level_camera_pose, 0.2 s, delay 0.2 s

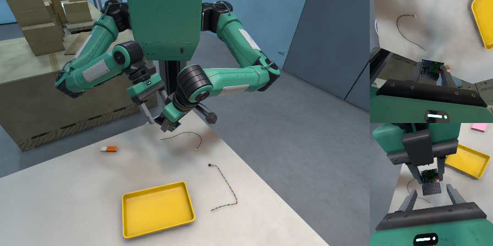R -82 430 527, 43 84 -34, -62 0 -79, 79. L -49 451 500, -35 89 28, -62 1 -78, 50. Camera 617, 0 67 74, 100 0 0
R479608382543584466438500421079 L488613375465589528438501422050

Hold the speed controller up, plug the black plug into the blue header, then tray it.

R481610381544583466439500421079 L488613375465589528438501422040
